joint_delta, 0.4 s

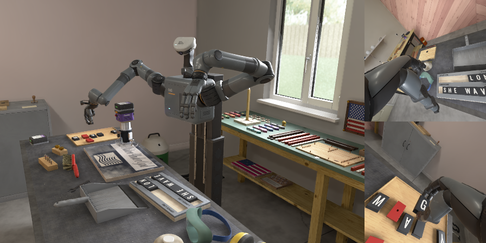R joints 73 118 -105 118 59 -74 125, 381 -629 113, 0 -2 -100, -14 -99 2, 42, tips 17 16 124, 26 75 125, 6 75 124, -13 42 57. L joints 69 133 -52 116 -77 70 -145, 428 412 374, 0 1 -100, -90 -43 -1, 96, tips 17 13 122, 29 -106 123, 6 -107 125, -18 -107 121. Torso joints 720. Base. Camera 1280 1308 674, -65 -72 -27, -74 67 1

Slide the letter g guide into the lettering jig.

R578318520412567404541485t501514498i500493499m500493498r500500500 L500498502498500503499500 T499 B500500500
